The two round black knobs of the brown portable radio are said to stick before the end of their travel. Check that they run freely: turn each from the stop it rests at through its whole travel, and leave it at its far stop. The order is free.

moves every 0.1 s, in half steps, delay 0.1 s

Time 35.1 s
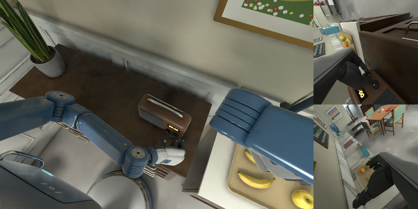C562 R594604281569553550537534413136t521484675i530648677m506649678r482650673l460647646e586515196 L524697306530545584422461549007t519453676i522413679m510435589r485440580l469440572e395663332

L500504496526498552500t505478493i505527490r500499499
L501504497528496551500e600486460
L499506498528496551500e583508437
L497506499528496551500e564524420
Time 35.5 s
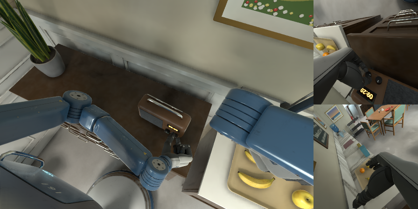C562 R594604281569553550537534413136t521484675i530648677m506649678r482650673l460647646e586515196 L525697306514532594445424535008t524454677i522414678m510436589r486439579l469440572e419660325

L496506500523498543500t498475492i504525491e548526424
L496504500517498534500e534520438
L494504502509498518500
L494502502505498507500
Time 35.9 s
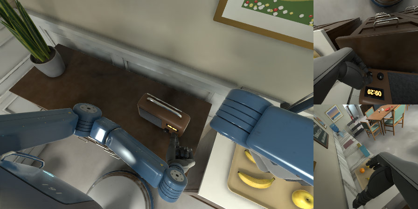C562 R594604280569553550537534413136t521484675i530648677m506649678r482650673l460647646e586515196 L525697306506521598469408522007t525454677i522416678m510436589r486439579l469440572e426663313

hold
hold
hold
L494500500t498488496i502512496
L493502498t500501500i500501500
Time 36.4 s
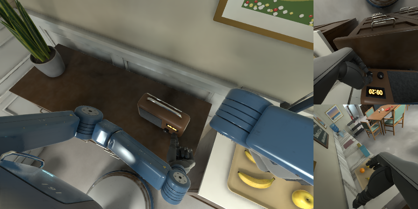C562 R594604280569553550537534413136t521484675i530648677m506649678r482650673l460647646e586515196 L525697306506520598470407521007t525454677i522415678m510436589r486439579l469440572e426663313

L490500495i500499500e496512484
L488498492e491518478
L487496483499498498500t501500500i500500499e491522471
L485492478499498496500i500500499e488520475
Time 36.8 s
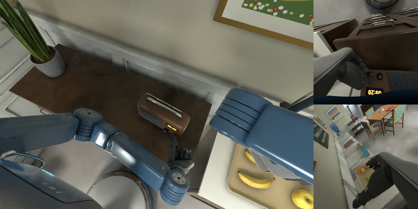C562 R593604281569553550537534413136t521484675i530648677m506649678r482650673l460647646e586515196 L523697304505521598470407521010t524456677i522413678m510436589r486439579l469440572e424666310

L480490480491500482500t500504500i499496500m500500501r500500501l500500501e465524492
L475488490480500463500t498508500i499491501m500499505r500501502l500500504
L474490504468500444500t498510500i500489501m500502509r500503509l501503507
L473490514461500431500t498509500i500490500m499503511r500502506l502504508
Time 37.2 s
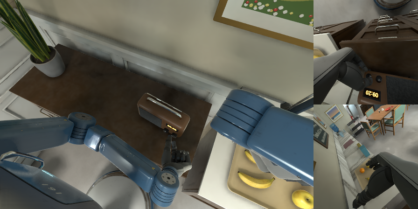C562 R594604280569553550537534413136t521484675i530648677m506649678r482650673l460647646e586515196 L520696301511532594450420533021t523463677i522405678m510436594r486441583l468441576e411672311

L472490517459500426500m499502508r500504506l501502506
L473492514458500424500t499502500m500500503r500502505
L475492514461502425500m500500503l500500503
L475494512462502427500m500500503r500500503
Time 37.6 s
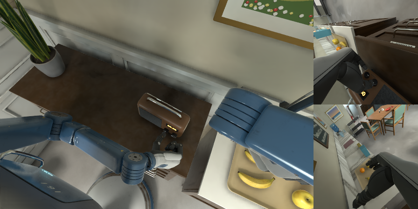C562 R593604281569553550537534413136t521484675i530648677m506649678r482650673l460647646e587515195 L516696304530548582420466550028t522468677i522399678m509438602r486444591l469444583e379678314

L475496514465502430500r500499502
L477498513466502432500m500500502r500499502l501501501
L479500512470504437500
L479500508476504447500
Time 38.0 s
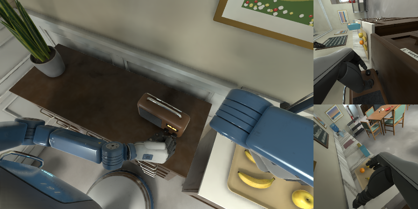C562 R593604281569553550537534413136t521484675i530648677m506649678r482650673l460647646e587516195 L514696305553549569416517552028t522468677i522399678m509438605r486443593l470445585e350681305

L483502506481502456500
L485500506483500461500
L487502505483500461500
L485502506483500461500
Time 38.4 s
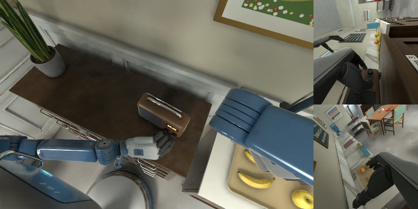C562 R593604281569553550537534413136t521484675i530648677m506649678r482650673l460647646e587516195 L512695306566542562426547548028t522468677i522399678m509438605r486443594l470445585e339685284

L481508507482500464500
L481506507488500473500
hold
hold
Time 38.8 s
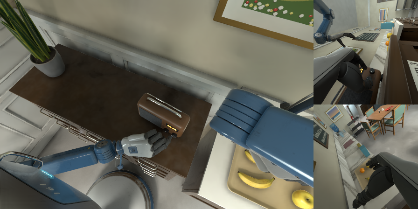C562 R593604280569553550537534413136t521484675i530648677m506649678r482650673l460647646e587515196 L510696307574535558436564543028t522468677i522399678m509438605r486443594l470445585e338688260

hold
hold
L498502511500502500500t500497500i500502500
L500504522500504500500t500494500i500505500
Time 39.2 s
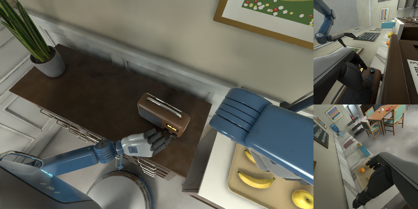C562 R593604281569553550537534413136t521484675i530648677m506649678r482650673l460647646e587515196 L510696308574535558436564543027t522467677i522399678m509438605r486443594l470445585e339688260

L500504528
L502502523499504498500t500495500i500505500
L502500516t499496500i499505500
L502500510t499496500i499505500
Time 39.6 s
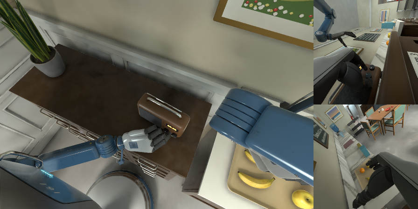C562 R593604281569553550537534413136t521484675i530648677m506649678r482650673l460647646e587515196 L511697313576534556438564545017t522461677i522405678m509438605r486443594l470445585e339688266

Lt500495500i500506500
Lt500496500i501506500
Lt500495500i501506500
Lt499499500i500506500
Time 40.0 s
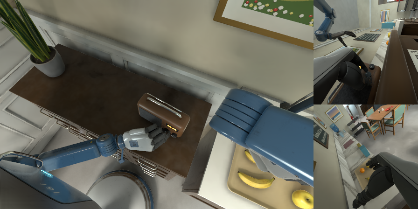C562 R593604280569553550537534413136t521484675i530648677m506649678r482650673l460647646e587515196 L511697313575534556438564545009t522456677i522412679m509438605r486443594l470445585e339688266

Lt500495498i501505498
L498498501t501486495i502514495m500500496r500499497l500499497
Lt502478493i504521492r500500496l501499496
L497498499501500502500t501486496i502514496m500500495r500500496
L499496498507500512500t500490498i501510497m500500495r500500496l501499496
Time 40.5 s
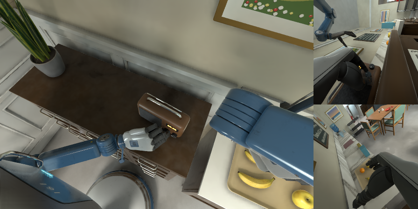C562 R594604281569553550537534413136t521484675i530648677m506649678r482650673l460647646e587515196 L511697313575534556438564545007t522454676i523413678m509438602r486443590l470444581e339688267

L500494496515500522500t500487497i501513496r500500496
L501492497520500531500t501484495i502515495m500500496r500499496l501499497e492468653
L503494497522502535500t501481494i503517494m500500496r500499496l500499497e506462658
L500494496520502537500t500479493i503519493m500500496r500499496l500499497e521460646
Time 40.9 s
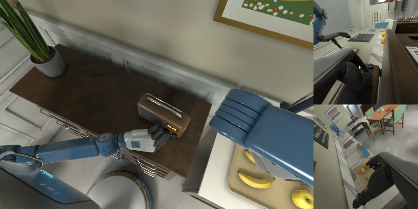C562 R593604281569553550537534413136t521484675i530648677m506649678r482650673l460647646e587515196 L511697313569540561428548550008t523455676i522414678m509438596r486442585l470443577e338683291

L502496495525502544500t500477493i504521493m500500496r499499496l500499497e542462627
L504496494530502551500t500476492i504523492m500500496l500499497
L503496492531502554500m500499496r499498498
L503498492531502554500r500498498
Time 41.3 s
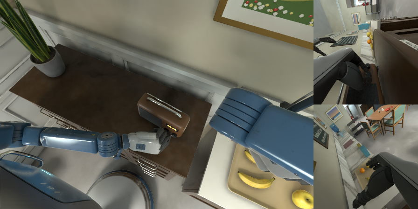C562 R593604280569553550537534413136t521484675i530648677m506649678r482650673l460647646e587515196 L512697313555546569418513556007t522454676i522413678m510438591r486441581l469441573e349676314

L503498492530500557500
L503498492530500557500
L502500495530500557500
L502502495531498554500
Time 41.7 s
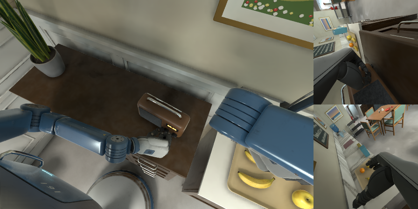C562 R594604281569553550537534413136t521484675i530648677m506649678r482650673l460647646e587515196 L512697313538547580422469555007t520453676i522413678m510437589r486440580l469441573e371672325

L502502495531498554500
L502504495532498556500t504478493i504525491m500499500r499499499
L500504496530498557500
L500504496529496553500t505481494i504523492
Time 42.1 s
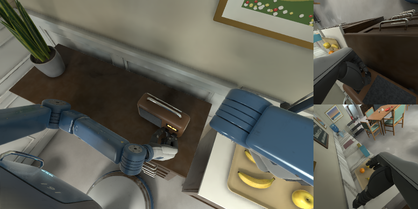C562 R593604280569553550537534413136t521484675i530648677m506649678r482650673l460647646e586515196 L513697313522537590441431543007t519453676i522413678m510436589r486440580l469441573e396668325

L499504496525496544500t505478493i504525491
L497502497520498535500
L495500498510498520500t504480494i504522492
Lt504478493i504525491
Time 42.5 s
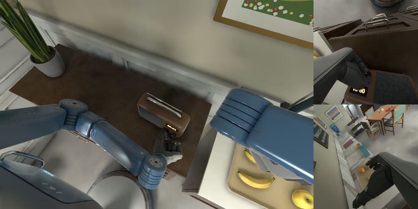C562 R594604281569553550537534413136t521484675i530648677m506649678r482650673l460647646e586515196 L513697312512526596464411528007t521453676i522413678m510436589r485439579l469441573e410665323

Lt504478493
hold
hold
L496498500t502489497i502513496
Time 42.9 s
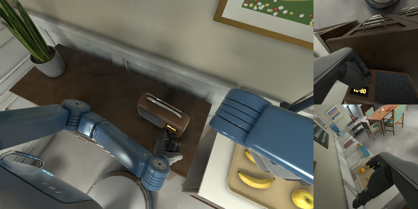C562 R593604281569553550537534413136t521484675i530648677m506649678r482650673l460647646e586515196 L513697312511526596465411528007t521453676i522413678m510436589r485439579l469441573e410665322

L494498496t499500500i500500501
L491498493t500501500i500499500
L489496489
L487494483t501500500i500500499
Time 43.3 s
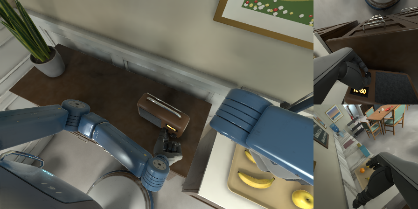C562 R594604281569553550537534413136t521484675i530648677m506649678r482650673l460647646e586515196 L512698312510526596465411528010t520455676i522411679m510436589r485439579l469441573e410666322

L485492478499500496500t501501500i500499500
L486490480490500485500t500505500i499495500m500502504r500501502l501502503
L486490486479500467500t500509500i499492500m500501505r500501505l501503504
L486490497469498447500t501512501i500490500m499502510r501504507l501502507
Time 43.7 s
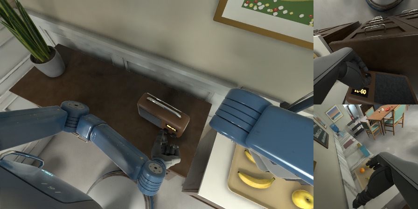C562 R594604280569553550537534413136t521484675i530648677m506649678r482650673l460647646e586515196 L510696308512530595459415532014t520458676i521408678m510437592r485440581l469442574e404668322

L486490503463500435500m499500507r500502508
L488490507458500428500i500496500m499499506r500501506l500500503
L488492507457502426500m500500503r500499505l500500502
L487494505460502428500m500500503r500500503l500500502
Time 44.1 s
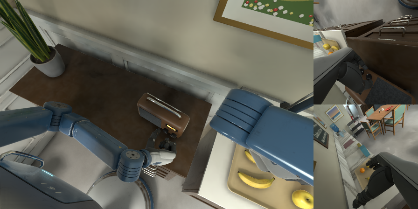C562 R593604281569553550537534413136t521484675i530648677m506649678r482650673l460647646e586515196 L509696307525544586432445548028t521468677i522399678m509437600r486443590l469444580e384672323

L488496507460502429500m500500503r500500503l501500502e346500490
L489498506464502434500m500500503l501500502e363498477
L491498505466502438500l501500502e378508450
L491500504471502445500m500500502l500501502
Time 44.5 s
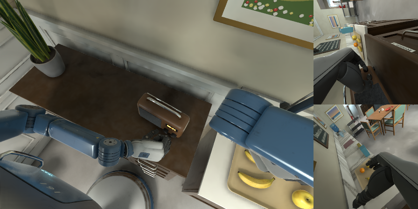C562 R593604280569553550537534413136t521484675i530648677m506649678r482650673l460647646e587515195 L509696308549550571417503556029t522468677i521398678m509438604r486443594l470444583e349674317

L488502502476502453500
L490502502483502460500
L492500501484502463500l501500500
L494502502483500466500
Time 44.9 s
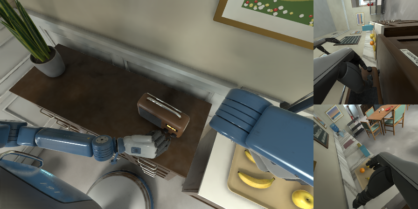C562 R593604281569553550537534413136t521484675i530648677m506649678r482650673l460647646e587516195 L508696308564545562424537553028t522468677i521398678m509438605r486443594l469445585e336680297

L494502502483500466500
L493506503483498466500
L492506501485498471500
L492504501492498484500
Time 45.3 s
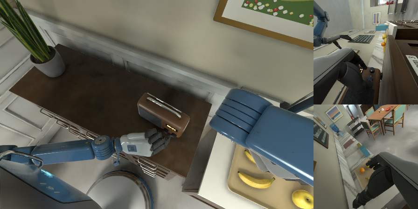C562 R593604281569553550537534413136t521484675i530648677m506649678r482650673l460647646e587516195 L508696308574537556435560547028t522468677i521398678m509438605r486443594l470445584e335686268

hold
hold
hold
L504502509t500498500i500501500
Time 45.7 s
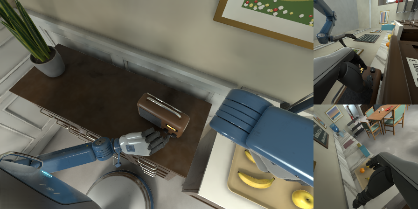C562 R593604281569553550537534413136t521484675i530648677m506649678r482650673l460647646e587515196 L508696308575535556437564545028t522468677i521398678m509438605r486443594l470445584e336687264

L507504519499502498500t500494500i500505500
L509504522
L507502519t500495500i500505500
L507500512t500495500i500506500
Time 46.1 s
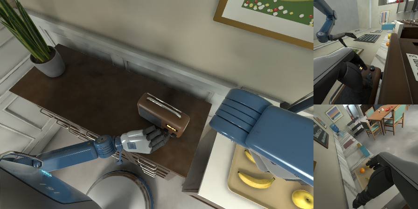C562 R594604280569553550537534413136t521484675i530648677m506649678r482650673l460647646e587515196 L510697312576534555438564545021t522463677i522402678m509438605r486443594l470445584e338687267

L503500507t500495500
Lt500495500i500506500
Lt499495500i500506500
Lt499495500i500506500
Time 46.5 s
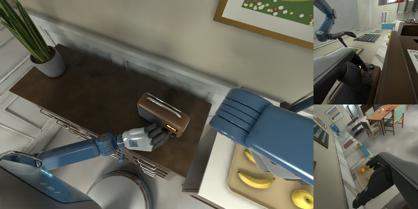C562 R593604281569553550537534413136t521484675i530648677m506649678r482650673l460647646e587515196 L510697313576535555438564545012t522457677i522409678m509438606r486443594l470445584e339687268

Lt499500500i500506500
Lt500495498i501505498
Lt501485495i502514495m500500496r500500497l500500497
L498498501t502480494i503517494r500500496l501500496
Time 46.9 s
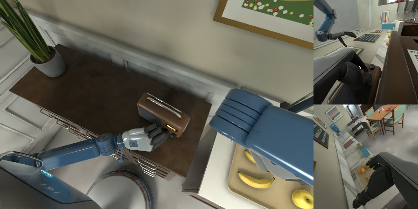C562 R594604281569553550537534413136t521484675i530648677m506649678r482650673l460647646e587515196 L511697313576535555438564545008t522455677i522413678m509438605r486443593l470444584e339687268

L497498499503500501500t500488497i501511497m500500495r500500496l501499496
L499496498508500510500m500500495r500500496l501499496
L501494497514500520500r500500496
L501492497518500530500t501486497i502511497m500500496r500499496l500499497e489466658
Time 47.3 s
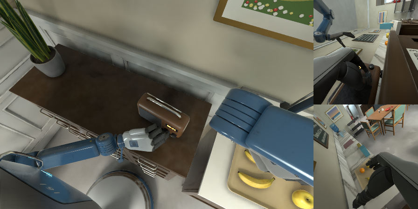C562 R593604280569553550537534413136t521484675i530648677m506649678r482650673l460647646e587515196 L511697313573537557434557548008t522455677i522414678m509437598r486443587l470443578e337686276

L501494497519502533500t500483496i502514496m500500496r500499496l500499497e503458666
L501494497522502536500t500481494i502516495m500500496r500499496l500499497e521456650
L500494496526502541500t500479493i503519493m500500496r499499496l500499497e539462626
L502496495529502549500t501477492i504522492m500500496l500499497e558472602
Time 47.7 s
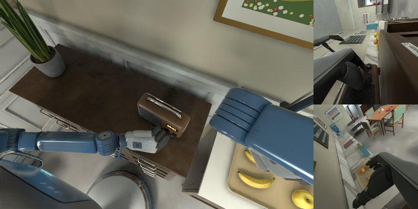C562 R593604281569553550537534413136t521484675i530648677m506649678r482650673l460647646e587515196 L511697313563544564422531555007t523454677i522413678m509437594r486442582l470442574e340679303

L502496493531502553500t500476492i504524491m500500496r499498498l500499498
L502496493531502553500i504525491m500499497r500498498
L502498493531500553500
L502498493529500553500r500498499
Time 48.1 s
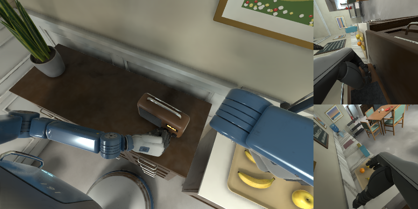C562 R594604281569553550537534413136t521484675i530648677m506649678r482650673l460647646e587515196 L512697313547547575419489558007t522453676i522413678m509436589r486440580l469441572e356675319

L502500493529500553500
L502500495529498553500
L502502495531498553500
L500502496531498553500
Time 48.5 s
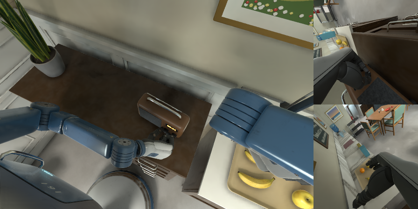C562 R593604281569553550537534413136t521484675i530648677m506649678r482650673l460647646e586515196 L512697313532545584428454552007t521453676i522413678m509436589r486439580l469441572e373672324

L500502496530498551500
L502504495529498549500
L500502496524498542500
L499502496518496532500t503480494i504522493
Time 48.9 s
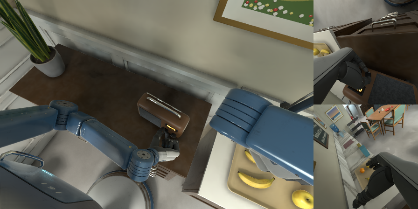C562 R594604281569553550537534413136t521484675i530648677m506649678r482650673l460647646e586515196 L512697313518532593452420537007t520453676i522413678m509436589r486439580l469441572e400669324

L497500499508498516500t503483495i503519494
L496498500502498506500t504480494i504522493
Lt504478493i504524492
Lt503477492i504526490
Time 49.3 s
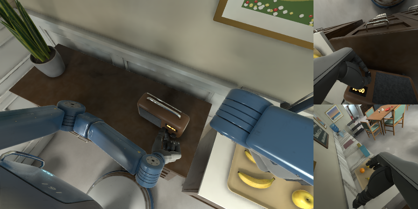C562 R594604280569553550537534413136t521484675i530648677m506649678r482650673l460647646e586515196 L512697312514529595458415532007t521453676i522412678m509436589r486439580l469441572e404668323

Lt503478493i503525491
L495498498t502490497i502512497
L494498496t501500500i501500500
L493498494t500501500i500499500
L490498491
L487496483t501500500i500500499
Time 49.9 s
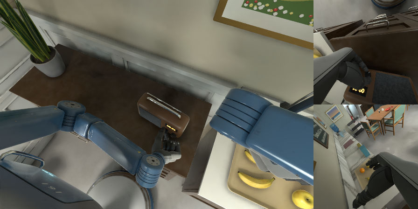C562 R593604281569553550537534413136t521484675i530648677m506649678r482650673l460647646e586515196 L512697312514530595458415533010t520455676i522410679m509436589r486439580l469441572e404668322

L483494479t500501500i500499500
L483492479491500488500t501505500i500495500m500500503r500501502l500501502
L485490484480500471500t500509500i499492500m500500506r500500505l501503508
L487488494468500450500t500511500i499491500m500501506r500501507l500501506
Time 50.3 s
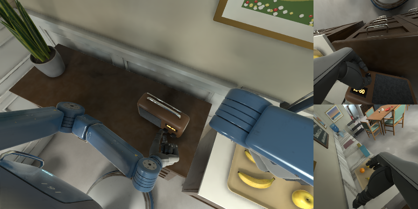C562 R594604280569553550537534413136t521484675i530648677m506649678r482650673l460647646e586515195 L509697308516532593454419536014t521458676i522407678m509436591r486439581l469442574e399670322

L485490501460500434500t500509500i499493500m499502509r500501504l500501503
L486492508455500427500i500496500m499500506r500504506l500500502e340510513
L486492508458500428500m500498505r500503505l501500502e343496515
L489494506459502432500m500500503r500502505l501500502e348494500
